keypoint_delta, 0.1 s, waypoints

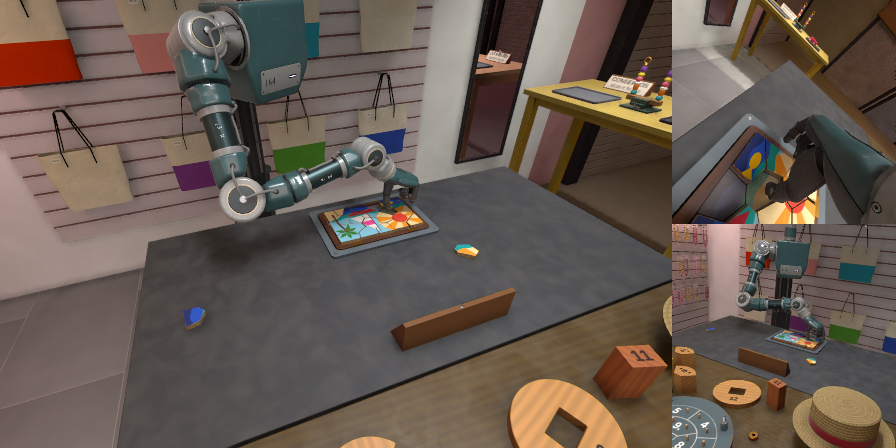R 172 528 849, 9 100 4, 91 -9 41, 45, tips 15 5 124, 15 86 125, 6 44 70, -10 40 61, -22 40 55. Base. Camera 562, -2 58 82, 100 3 0

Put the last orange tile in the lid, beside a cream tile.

R564473423481499517501504464t500499501i500503500m500500504r499500503l501499504 B500500500
